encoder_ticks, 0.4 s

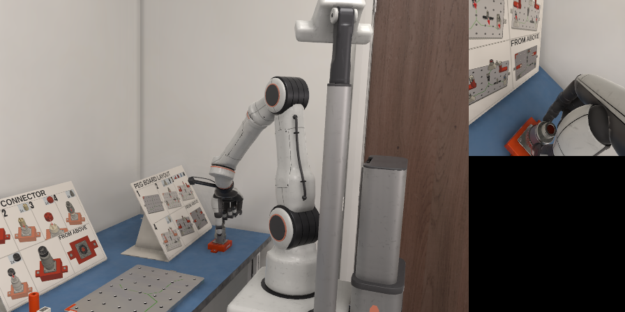R joints 36 4 130 -66 31 80, 426 -351 78, 0 -1 -100, 25 -97 1, 22, tips 21 37 177, 22 98 178, 9 62 105, -14 57 94, -30 55 85. Torso joints 505. Base. Camera -217 1196 614, 36 -92 -15, -93 -36 3
2457,2090,3532,1298,2405,2959,22,21,37,177,22,98,178,9,62,105,-14,57,94,-30,55,85,505,0,0,2048

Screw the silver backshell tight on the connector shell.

2436,2102,3519,1280,2465,3013,19,21,39,176,21,93,177,9,62,105,-14,57,93,-30,56,84,505,0,0,2048
